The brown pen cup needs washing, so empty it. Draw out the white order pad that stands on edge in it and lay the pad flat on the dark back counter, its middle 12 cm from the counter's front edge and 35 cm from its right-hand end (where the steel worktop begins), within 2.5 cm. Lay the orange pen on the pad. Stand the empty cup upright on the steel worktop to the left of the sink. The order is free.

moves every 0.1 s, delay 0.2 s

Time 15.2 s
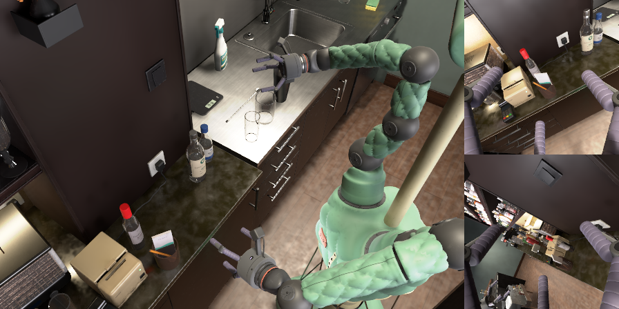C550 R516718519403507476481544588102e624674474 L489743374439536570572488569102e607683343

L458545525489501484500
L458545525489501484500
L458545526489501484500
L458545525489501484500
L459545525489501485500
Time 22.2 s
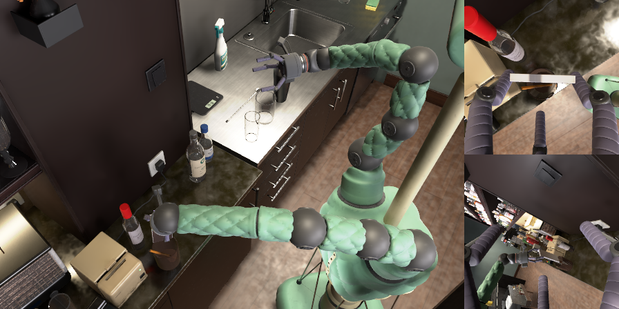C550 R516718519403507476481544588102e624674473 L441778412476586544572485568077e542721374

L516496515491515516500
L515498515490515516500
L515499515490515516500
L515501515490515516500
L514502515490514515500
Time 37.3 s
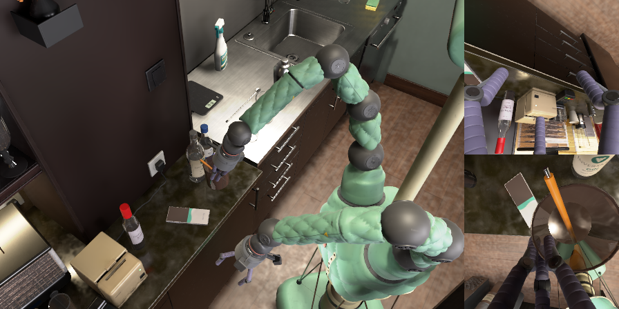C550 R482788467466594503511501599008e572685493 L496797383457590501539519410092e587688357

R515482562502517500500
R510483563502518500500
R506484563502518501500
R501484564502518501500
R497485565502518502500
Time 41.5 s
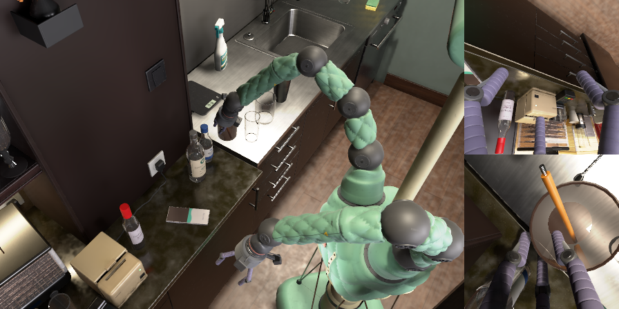C550 R482819554473591533577500564032e561704517 L496797383457590501539519410092e587688357

R505487496
R507476492
R509468490500499499500
R509464494499498496500
R507467501498497492504
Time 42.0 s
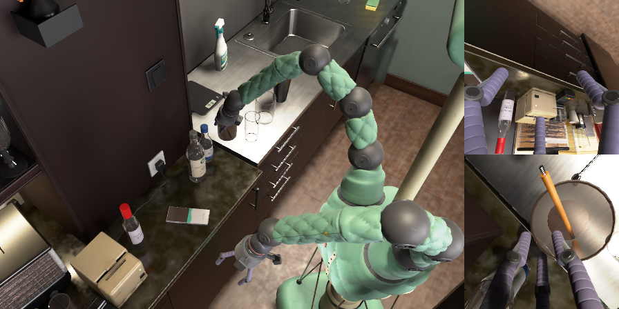C550 R483816553474591533577500564032e563702516 L496797383457590501539519410092e587688357

R503474511497495488500
R500480519496494484507
R498483525495492481500
R497485527494492480508
R497487525493492482500
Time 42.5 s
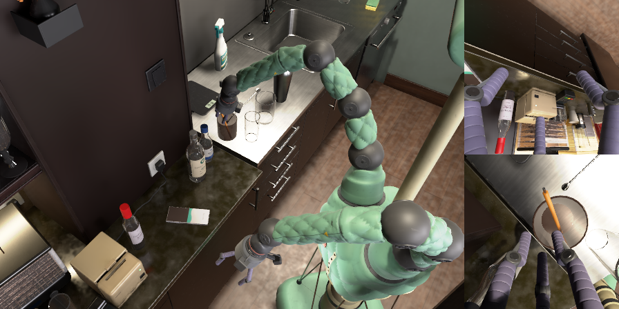C550 R485803556486595528572490568032e565697515 L496797383457590501539519410092e587688357

R497489522494493485500
R498491516495494489500
R500493510497496493500
R501495505499498496500
hold
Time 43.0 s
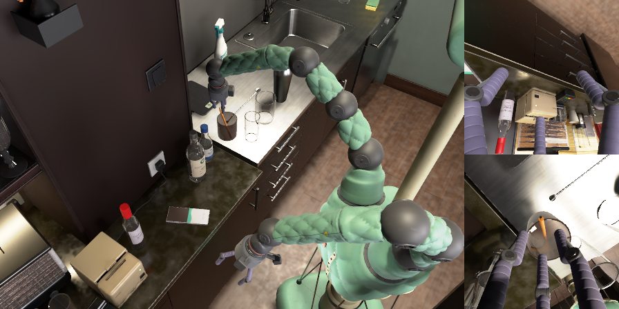C550 R483799565506598519561481577040e556707520 L496797383457590501539519410092e587688357

hold
hold
hold
R500506502500499500500
R499515504499498500500
R500524506
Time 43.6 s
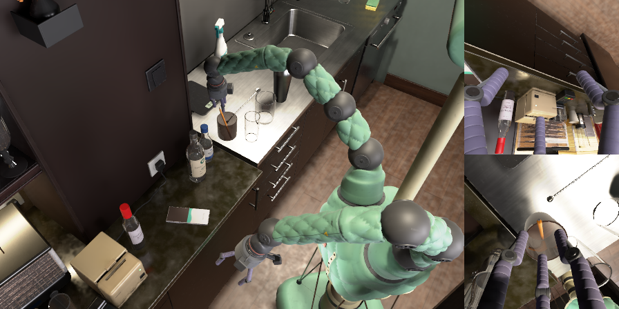C550 R483798566508598519560480578040e554709521 L496797383457590501539519410092e587688357

R502527506
R503522504500499500500
R503516502
hold
R502502500
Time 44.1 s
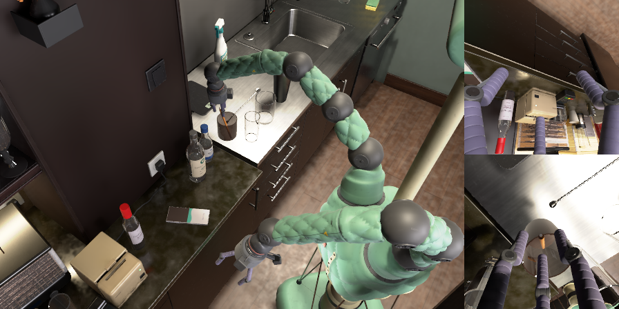C550 R483808569508598518558481579040e552714523 L496797383457590501539519410092e587688357

hold
hold
R501499500
R501500500500500500460
hold
hold
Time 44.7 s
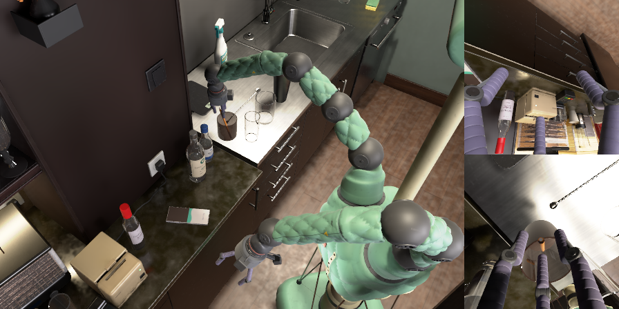C550 R483810569508598518558481579040e551715523 L496797383457590501539519410092e587688357

hold
hold
hold
hold
hold
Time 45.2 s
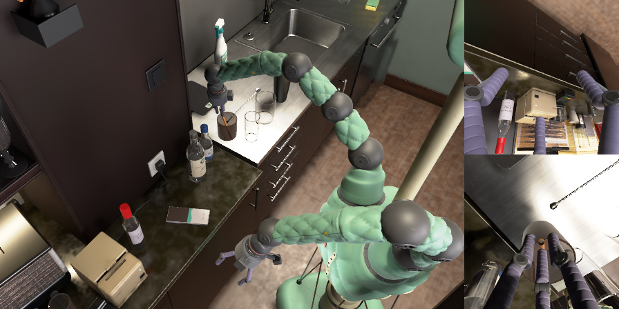C550 R483810570508598518558481579020e551715523 L496797383457590501539519410092e587688357

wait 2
R502494500
R501488500
R500475501
R499464502
R498455503
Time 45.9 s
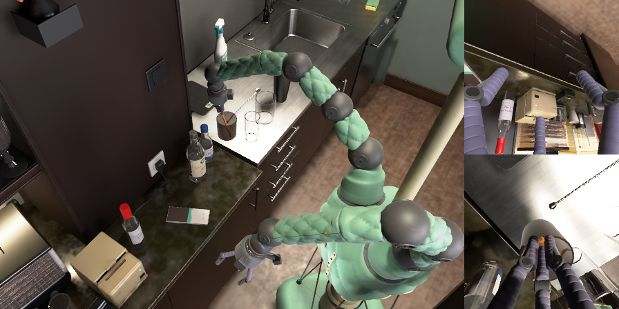C550 R483809570508598518558481579009e551715523 L496797383457590501539519410092e587688357

R498450503
R498451503
R499454503
R500465502
R500475501
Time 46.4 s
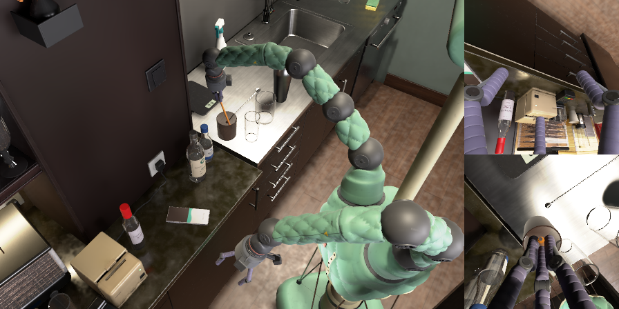C550 R482790571508598518558481579009e553710522 L496797383457590501539519410092e587688357

R500486500
hold
hold
hold
R503498495500497500500
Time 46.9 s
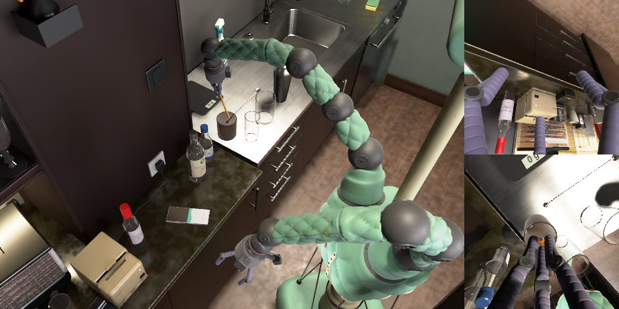C550 R481782572508598518558481579009e554709521 L496797383457590501539519410092e587688357

R504498490500494500500
R505497482500488500500
R507495475500483501500
R508494469500479501500
R508494466500477501500
R508495465500476500500
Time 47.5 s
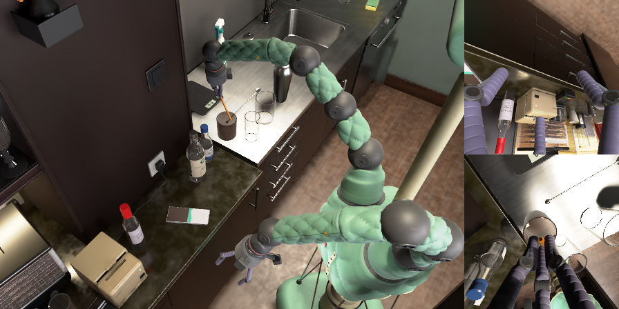C550 R482782568507598518551481584009e557704519 L496797383457590501539519410092e587688357

R508496465500476500500
R508496465500475500500
R509495465501476500500
R509495465501476500500
R509494465502476500500
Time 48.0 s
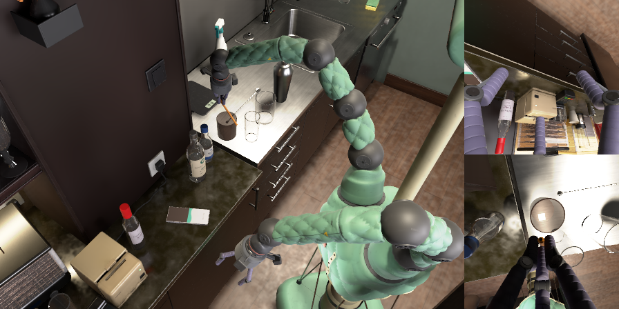C550 R485781553498598520516480597009e566694513 L496797383457590501539519410092e587688357

R508495465502476500500
R508495465502476500500
R508495465502476500500
R508494465503476500500
R509495465504476500500
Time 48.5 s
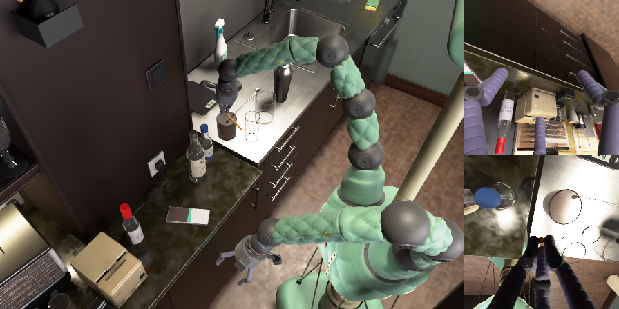C550 R488780538491597521481478595009e574688508 L496797383457590501539519410092e587688357

R508495465504476500500
R508495465504476500500
R508495465504476499500
R509495465505476499500
R509495465505476500500
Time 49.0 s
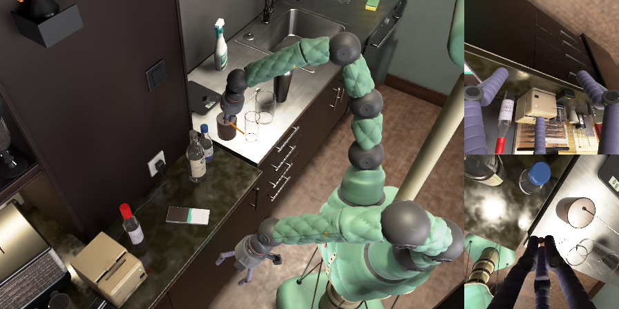C550 R491778524483596522448473581009e581683505 L496797383457590501539519410092e587688357

R509495465505476500500
R508495465506477500500
R508495466506477499500
R508495466507477499500
R508496466507477499500
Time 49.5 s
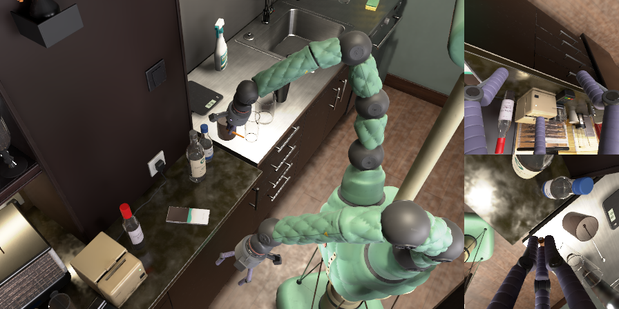C550 R494777509476594522423467555009e588680502 L496797383457590501539519410092e587688357

R508496465507477500500
R508495465507477500500
R508495465508477500500
R508496466508477499500
R507497467509477499500
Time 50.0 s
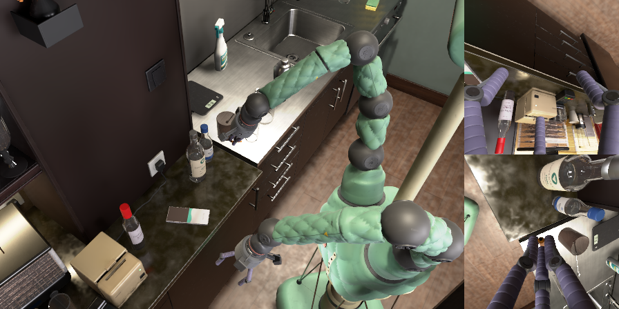C550 R497775494469592523409464523009e592679500 L496797383457590501539519410092e587688357

R505500468509477499500
R503502470509478500500
R500506472509478500500
R498510474510478499500
R494514477510478499500
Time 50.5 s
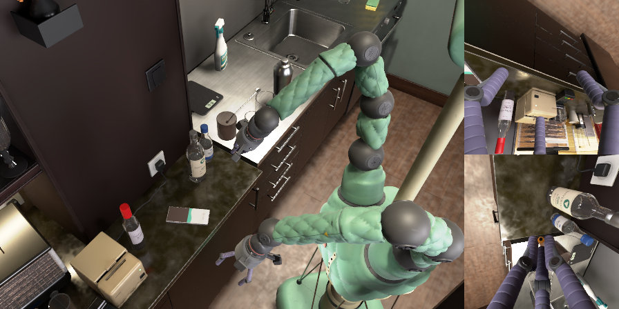C550 R499775482463590524407464490009e592679498 L496797383457590501539519410092e587688357

R492517479511478499500
R489520481511478500500
R487523483511478500500
R484526485511479500500
R483529487512479500500
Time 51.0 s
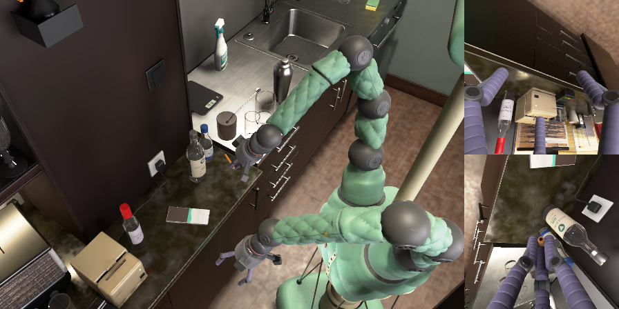C550 R496782470456586524417471452009e585680494 L496797383457590501539519410092e587688357

R481530488513479500500
R482531488513479499500
R481531488513479499500
R481531488513480500500
R481531488513480500500
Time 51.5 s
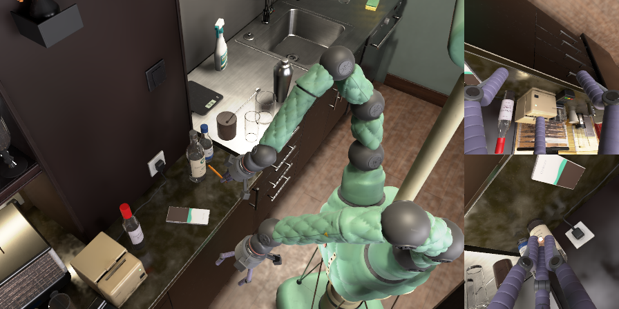C550 R488794465449582524437483424009e571685488 L496797383457590501539519410092e587688357

R481530488514480500500
R481530488514480500500
R481531488514480500500
R481531488515481500500
R481531488515481500500
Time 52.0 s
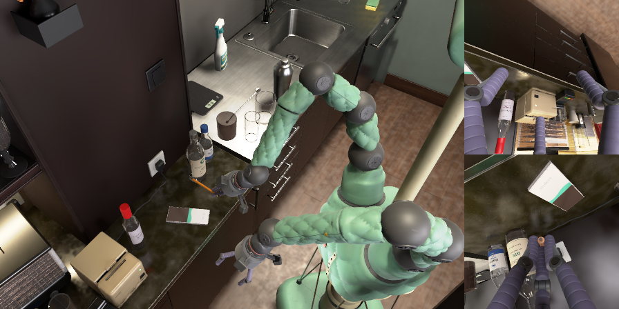C550 R480807460443579524459499409009e557693482 L496797383457590501539519410092e587688357

R481530488515481500500
R482530488515481499500
R483529490515483499500
R485528491513485500500
R488526493510489500500
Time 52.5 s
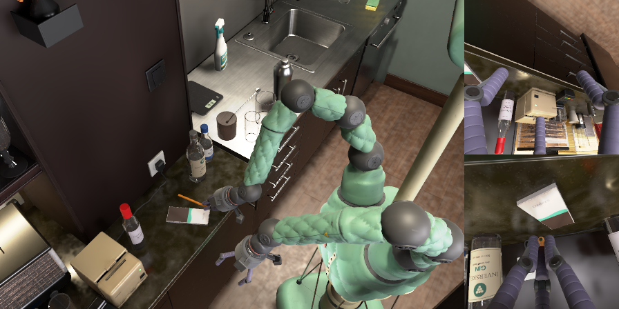C550 R471822454437574524490523403009e544705475 L496797382457590501539519410092e587688357

R493523495507492500500
R497517497
R500511499
R501505500
hold
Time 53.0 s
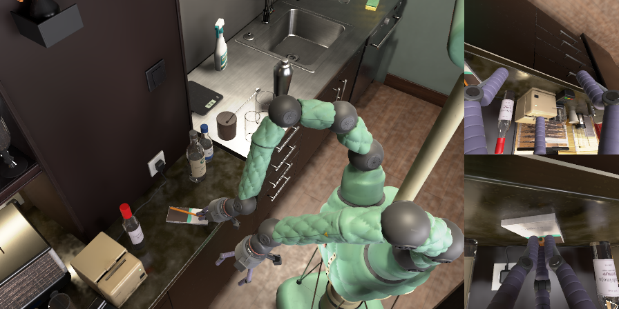C550 R466834451433571524505537407009e536716471 L496797382457590501539519410092e587688357

hold
R501500501500500500513
hold
hold
hold
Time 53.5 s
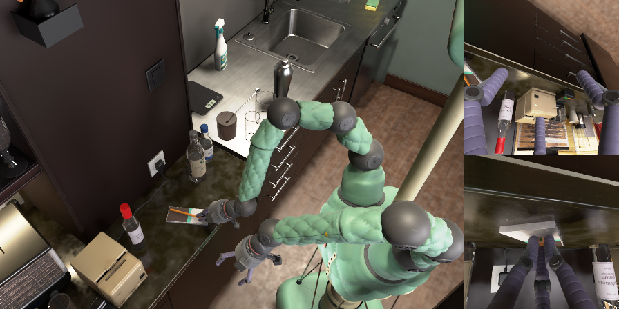C550 R466835451433570524505537407010e535717471 L496797382457590501539519410092e587688357

hold
hold
R503495499
R505487499
R510473498
R515459497500500500517
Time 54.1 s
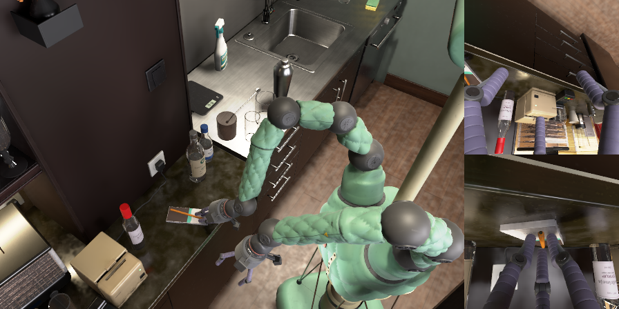C550 R466835451433570524506537407022e536717471 L496797382457590501539519410092e587688357

R524451495
R531449495500500500540
R534451495
R531456495500500500534
R524467496
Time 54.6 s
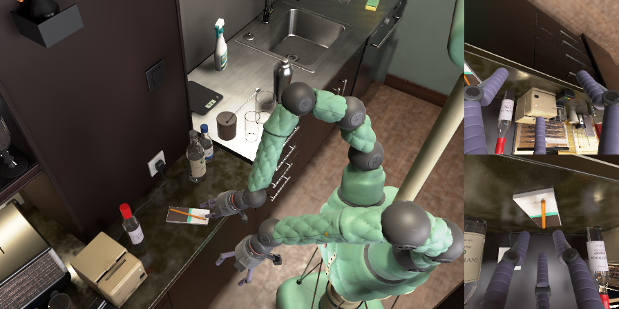C550 R474817450433570524506537407044e545704473 L496797382457590501539519410092e587688357

R517478498
R509488499
hold
hold
hold
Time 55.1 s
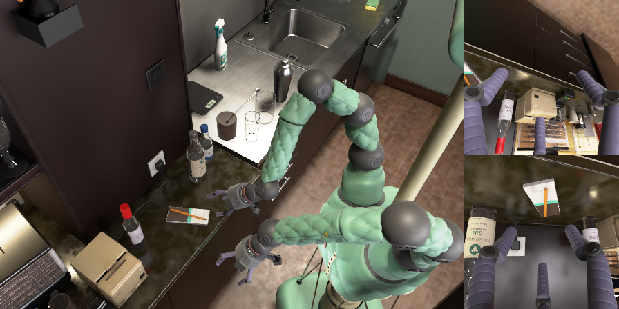C550 R482806448433570524506537407070e556694475 L496797382457590501539519410092e587688357

hold
hold
hold
R501499501
hold
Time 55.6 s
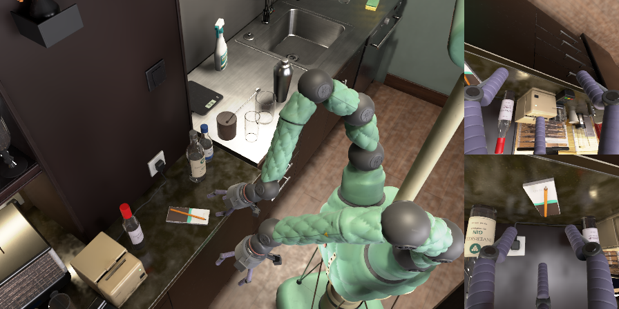C550 R482806448433570524506537407070e557693475 L496797382457590501539519410092e587688357

hold
hold
hold
hold
hold
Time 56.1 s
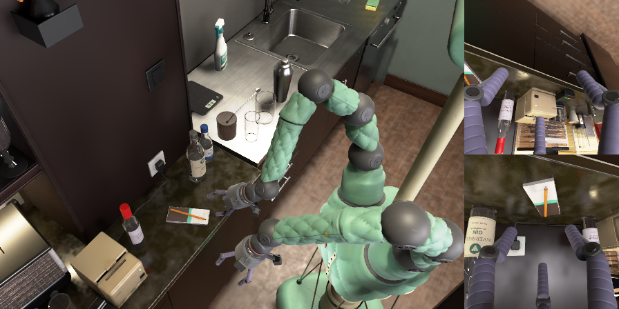C550 R482806448433570524506537407070e556693475 L496797382457590501539519410092e587688357

done
